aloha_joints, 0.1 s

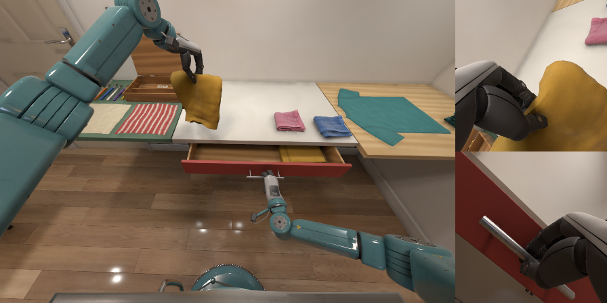R joints 34 35 -82 93 -59 -68 114, 514 -167 25, 70 -2 -72, 72 -2 70, 0, tips 15 47 121, 23 59 124, 5 57 124. L joints 96 16 -54 53 67 -74 -5, 709 112 382, 5 -4 -100, -82 57 -6, 3, tips 18 -39 124, 22 -57 126, 5 -56 125. Torso joints 243. Base. Head 0 50. Camera 174 0 624, 64 0 -77, 0 -100 0
[1.684, 0.273, -0.945, 0.917, 1.178, -1.284, -0.079, 0.03, 0.018, -0.039, 0.124, 0.022, -0.057, 0.126, 0.005, -0.056, 0.125, 0.600, 0.618, -1.429, 1.617, -1.034, -1.180, 1.994, 0.00, 0.015, 0.047, 0.121, 0.023, 0.059, 0.124, 0.005, 0.057, 0.124, 0.243, 0.000, 0.000, 0.000, -0.001, 0.873]

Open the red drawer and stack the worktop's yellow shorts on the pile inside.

[1.681, 0.280, -0.945, 0.936, 1.177, -1.288, -0.069, 0.00, 0.020, -0.075, 0.104, 0.019, -0.031, 0.112, 0.005, -0.043, 0.119, 0.544, 0.650, -1.441, 1.701, -1.080, -1.241, 1.976, 0.00, 0.020, 0.075, 0.104, 0.019, 0.037, 0.114, 0.005, 0.047, 0.119, 0.243, 0.000, 0.000, 0.000, -0.002, 0.873]
